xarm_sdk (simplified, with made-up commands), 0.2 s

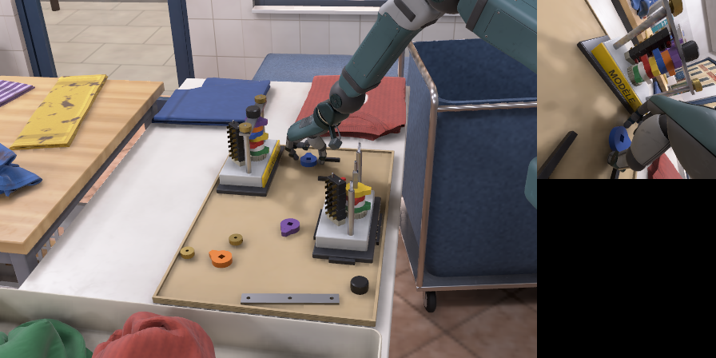R 223 -651 23, -27 -22 -94, 63 -78 0, 31, tips 15 14 124, 15 78 126, 6 44 74. Base. Camera 932 547 805, -38 -77 -52, -88 48 -5
arm.set_servo_cartesian([223.1, -651.2, 22.8, 180.0, 20.1, 38.9])
arm.set_gripper_position(279)
arm.move_thumb(15.0, 14.5, 124.5)
arm.move_index(15.1, 78.2, 125.5)
arm.move_middle(6.3, 43.7, 73.8)
base.move(0.0, 0.0, 0.0)

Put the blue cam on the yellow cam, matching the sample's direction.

arm.set_servo_cartesian([223.1, -650.9, 20.7, 180.1, 20.0, 39.0])
arm.set_gripper_position(116)
arm.move_thumb(14.9, 19.5, 124.5)
arm.move_index(15.1, 73.2, 125.5)
arm.move_middle(6.3, 43.8, 73.6)
base.move(0.1, 0.0, 0.0)
